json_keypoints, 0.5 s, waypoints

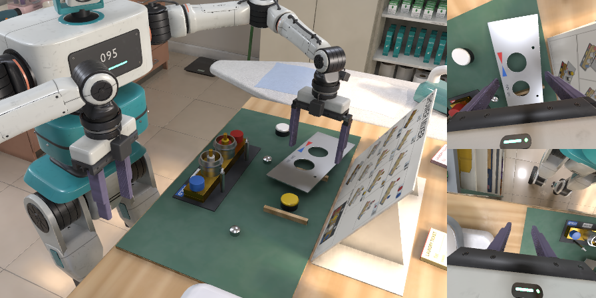R 374 -205 173, 0 0 -100, -21 98 0, 56. L 523 355 54, 1 -6 -100, 100 2 1, 128. Base. Camera 944 -594 762, -50 65 -57, 79 62 0
{"right": {"points": [374.0, -204.1, 292.7, 381.7, -241.9, 172.8, 365.9, -167.2, 172.6]}, "left": {"points": [521.7, 363.0, 173.7, 597.2, 356.9, 54.9, 449.6, 353.5, 53.0]}, "base": [0.0, 0.0, 0.000]}

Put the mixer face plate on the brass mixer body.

{"right": {"points": [374.3, -203.5, 292.8, 381.9, -241.3, 172.9, 366.2, -166.6, 172.7]}, "left": {"points": [522.2, 362.7, 147.3, 597.0, 356.8, 27.9, 449.1, 352.9, 27.1]}}
